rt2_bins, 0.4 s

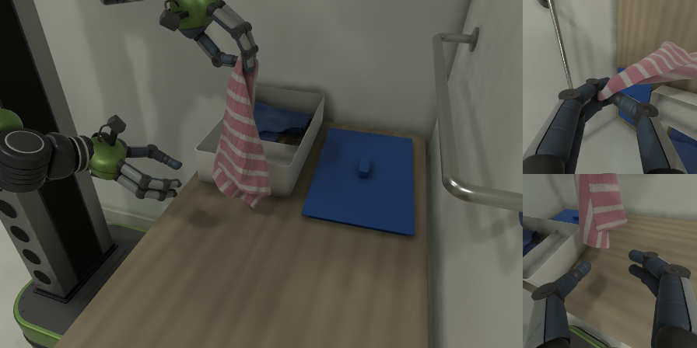R 433 -144 160, 81 39 -43, 43 -90 -1, 53, tips 0 -36 146, 12 34 147, -12 35 146. L 554 -60 355, 76 -5 -64, -64 11 -76, 0, tips 0 -3 142, 12 -6 147, -12 2 144. Base. Camera 785 -626 574, -28 76 -58, 94 34 -1

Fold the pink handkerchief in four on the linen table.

0 128 129 128 128 127 121 147 128 128 128 128 128 128 128 128 128 127 127 127 98 136 162 255 128 128 128 128 128 128 128 128 128 128 128 128
